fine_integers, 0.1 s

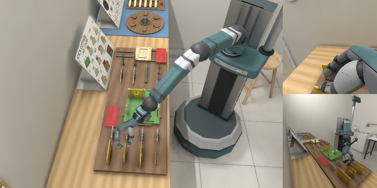R 907 -142 130, 63 41 -66, 55 -84 0, 16, tips 15 31 124, 21 62 125, 4 62 125. Base. Camera 1370 293 1258, -52 -38 -76, -60 80 1
90738,-14191,12958,-25549,-7596,-11589,1601,1549,3120,12390,2146,6241,12520,442,6201,12481,0,0,0

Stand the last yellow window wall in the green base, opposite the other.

90649,-14156,11945,-25556,-7591,-11583,1643,1542,3080,12408,2158,6269,12546,444,6204,12478,0,0,0
